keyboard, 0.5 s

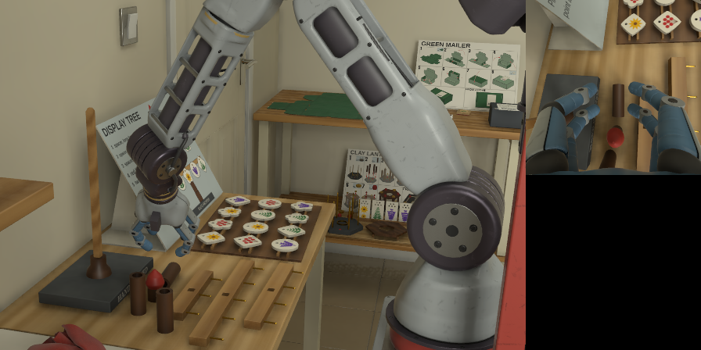R -172 523 1240, -3 83 55, 99 11 -12, 44, tips 18 -30 147, 18 30 147, -18 30 147, -18 -30 147. Base. Camera 614, 1 30 95, 100 -2 0

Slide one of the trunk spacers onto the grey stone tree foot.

> a1 f7 s4 i1 e2 l5
